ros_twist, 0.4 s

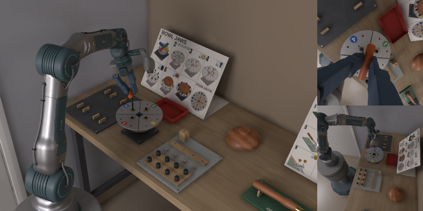R 511 -233 194, 0 -24 -97, -5 -97 24, 16. Base. Camera -977 -443 1202, 81 6 -59, 6 -100 -1

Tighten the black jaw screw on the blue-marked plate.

twist: {linear: {x: 0.003, y: 0.000, z: 0.010}, angular: {x: 0.00, y: 0.00, z: 0.34}}
gripper: {position: 0.000}
cmd_vel: {linear: {x: 0.000, y: 0.000}, angular: {z: 0.000}}
